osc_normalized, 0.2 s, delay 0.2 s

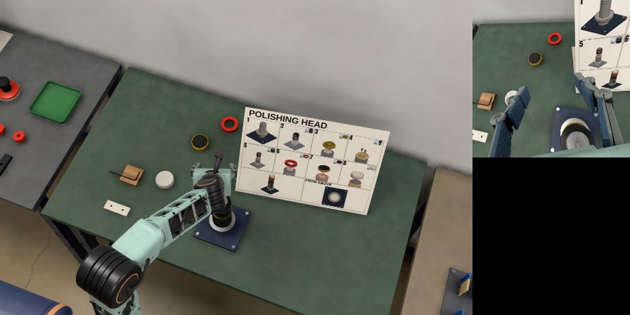R 543 -85 219, 64 13 -76, 19 -98 0, 80. Base. Camera -153 -289 1614, 47 10 -88, 20 -98 0

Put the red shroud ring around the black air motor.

[0.274, 0.119, 0.057, 0.001, -0.011, -0.081, -0.16, 0.000, 0.000, 0.000]
